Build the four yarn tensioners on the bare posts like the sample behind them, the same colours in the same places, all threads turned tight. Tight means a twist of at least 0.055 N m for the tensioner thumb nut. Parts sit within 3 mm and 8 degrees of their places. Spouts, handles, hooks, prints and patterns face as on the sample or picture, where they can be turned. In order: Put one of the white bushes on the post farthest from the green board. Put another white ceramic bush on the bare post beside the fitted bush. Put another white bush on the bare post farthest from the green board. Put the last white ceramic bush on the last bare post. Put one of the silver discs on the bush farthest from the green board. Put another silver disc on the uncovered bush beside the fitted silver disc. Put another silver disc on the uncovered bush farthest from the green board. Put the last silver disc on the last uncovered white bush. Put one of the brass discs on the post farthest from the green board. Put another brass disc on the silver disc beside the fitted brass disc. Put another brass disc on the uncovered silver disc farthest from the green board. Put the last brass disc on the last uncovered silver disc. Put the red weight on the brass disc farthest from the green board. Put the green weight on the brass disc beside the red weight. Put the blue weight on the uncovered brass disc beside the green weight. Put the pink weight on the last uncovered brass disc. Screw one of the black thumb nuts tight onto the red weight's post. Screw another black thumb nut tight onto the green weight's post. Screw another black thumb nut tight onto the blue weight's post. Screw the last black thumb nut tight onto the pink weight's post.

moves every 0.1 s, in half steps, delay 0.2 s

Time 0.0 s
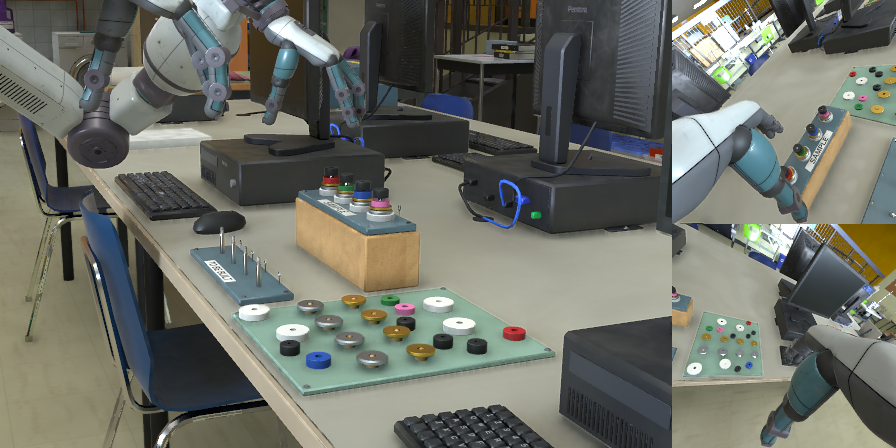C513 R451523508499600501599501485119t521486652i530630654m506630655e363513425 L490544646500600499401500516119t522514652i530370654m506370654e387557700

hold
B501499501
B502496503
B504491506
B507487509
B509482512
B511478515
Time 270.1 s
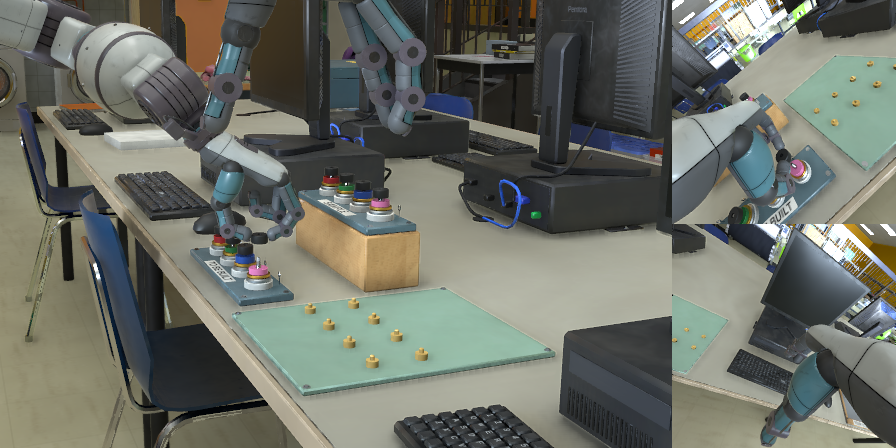C513 R495518437499600501598501520119t521486652i530630654m506630655e393483347 L473584592504600500401504484009t524464633i527423635m509445580e374510679

hold
L500502500
L500506500
L499512497
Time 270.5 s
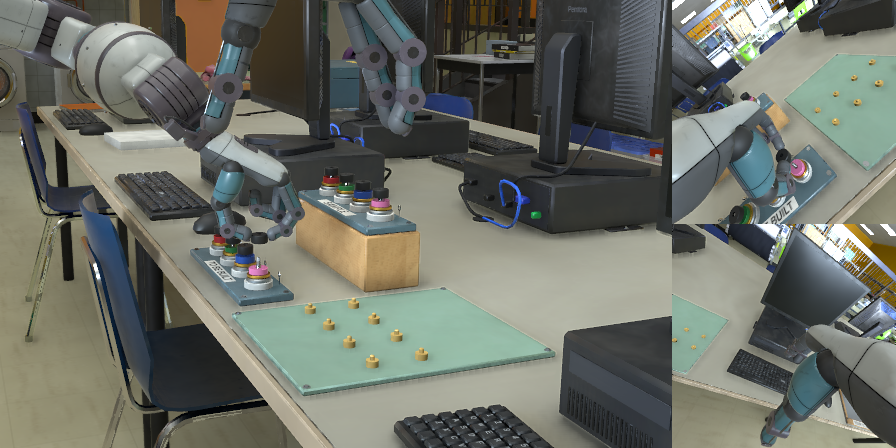C513 R495518437499600501598501520119t521486652i530630654m506630655e393483347 L473584592504600501401504483010t524464633i527423635m509444579e374510679

L499518497
L498518499
L498516499
L500512500
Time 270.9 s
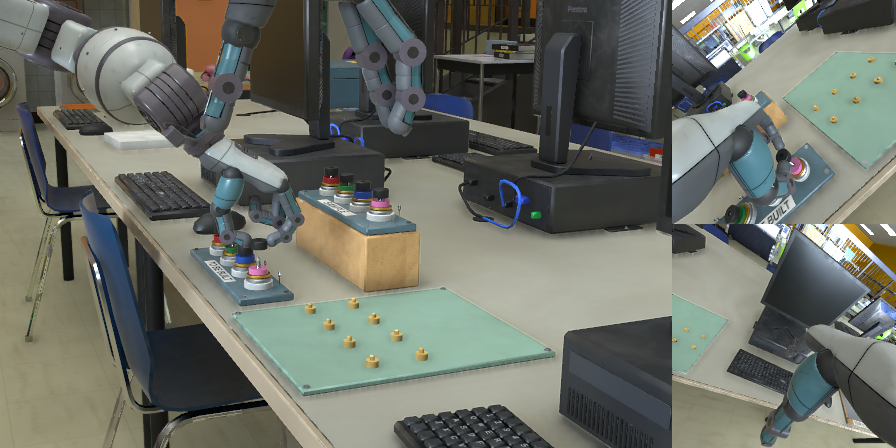C513 R495518437499600501598501520119t521486652i530630654m506630655e393483347 L473586592504600501401504483010t524464633i527423635m509444579e374512678

L500512500
L500514500
L500514500
L500510500
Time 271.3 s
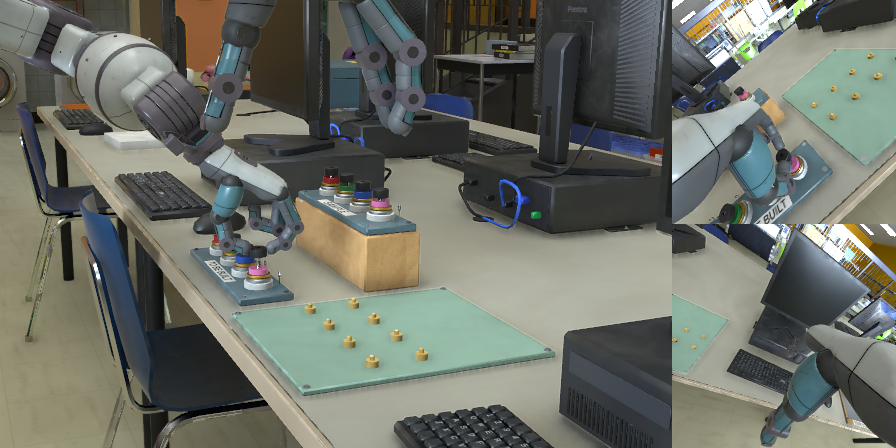C513 R495518437499600501598501520119t521486652i530630654m506630655e393483347 L472589592503600501401504483010t524464633i527423635m509444579e374513678

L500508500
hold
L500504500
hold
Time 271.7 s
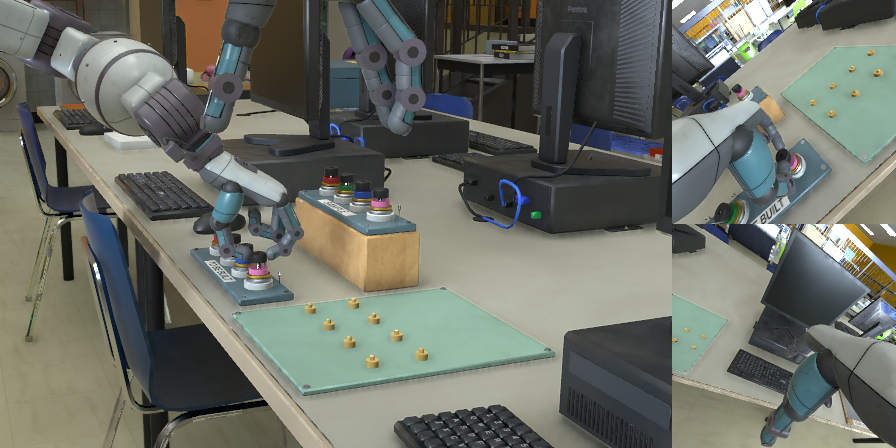C513 R495518437499600501598501520119t521486652i530630654m506630655e393483347 L473591592504600501401504483010t524464633i527423635m509444579e374514678

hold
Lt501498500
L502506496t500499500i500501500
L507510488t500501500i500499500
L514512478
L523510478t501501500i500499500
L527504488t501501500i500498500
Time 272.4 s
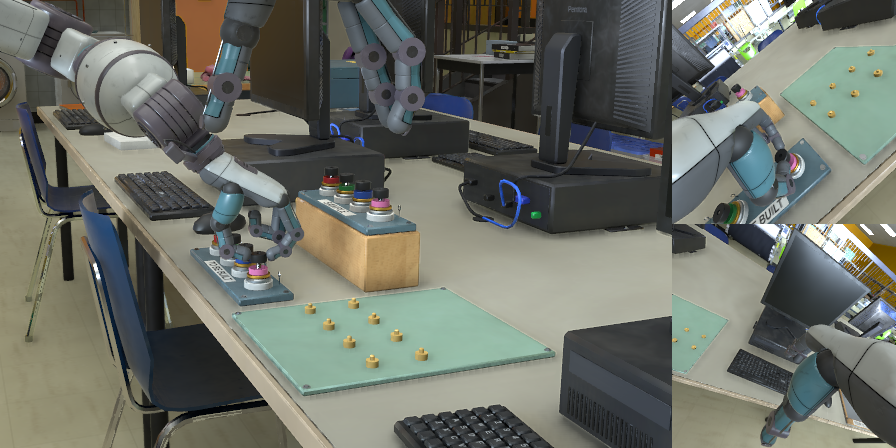C513 R495518437499600501598501520119t521486652i530630654m506630655e393483347 L473592591504600500401504483011t523465633i527422635m509444579e376516677

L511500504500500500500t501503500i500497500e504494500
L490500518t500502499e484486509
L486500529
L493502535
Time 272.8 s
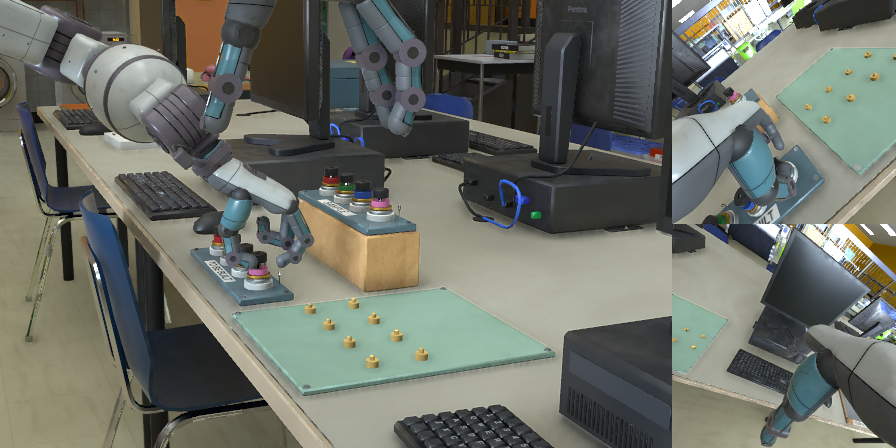C513 R495518437499600501598501520119t521486652i530630654m506630655e393483347 L476593589504600500401504483016t526468634i527420635m509444579e378515676

L504500534
L509500530t498499499
L483500514
L456500497
